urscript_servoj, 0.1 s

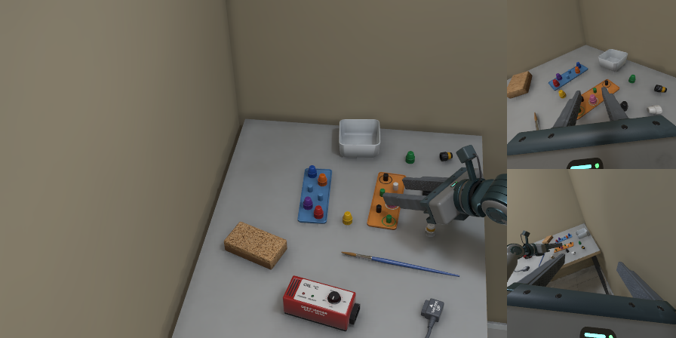R joints -10 4 -7 135 -141 68 -6, 487 -53 183, 64 65 -41, 52 -76 -40, 128. L joints -1 -10 27 111 6 -47 164, 598 405 54, 83 26 -50, 30 -96 0, 50. Torso joints 836. Camera -271 1061 1113, 69 -27 -67, -43 -90 -7
servoj([-0.1710, 0.0742, -0.1136, 2.3574, -2.4547, 1.1903, -0.0987]) # right
rq_move(0) # right
servoj([-0.0204, -0.1741, 0.4643, 1.9396, 0.1039, -0.8171, 2.8572]) # left
rq_move(155) # left
set_torso([0.836])

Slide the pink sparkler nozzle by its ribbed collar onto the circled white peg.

servoj([-0.0286, -0.1747, 0.4489, 2.0922, 0.0803, -0.9604, 2.8919]) # left
